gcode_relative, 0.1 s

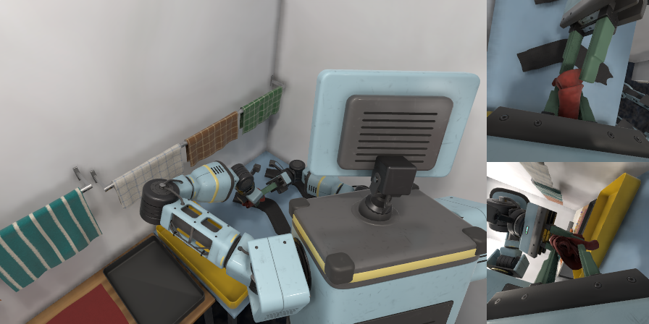R 477 139 168, -46 89 0, 48 25 -84, 38. L 459 173 152, 19 -31 -93, -84 -53 0, 24. Base. Camera -265 391 1099, 70 -17 -70, -21 -98 2

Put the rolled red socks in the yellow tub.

T1 G91 G1 X1.4 Y-5.3 Z0.0 A0.0 B0.0 C0.0 S38.1
T2 G91 G1 X0.0 Y0.0 Z0.0 A0.0 B0.0 C0.0 S22.6
